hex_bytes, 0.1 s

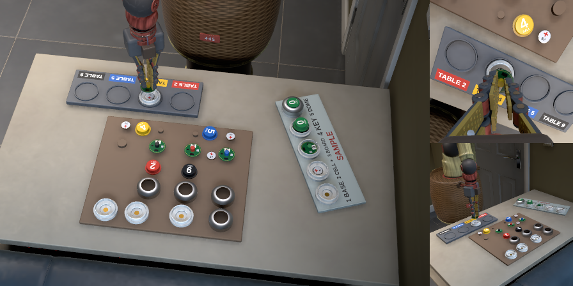R -147 1333 1188, 0 100 0, -94 0 -35, 9. Base. Camera 1426, 2 80 59, 100 -2 0

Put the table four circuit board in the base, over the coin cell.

8097FF81F800800800FFF800800800
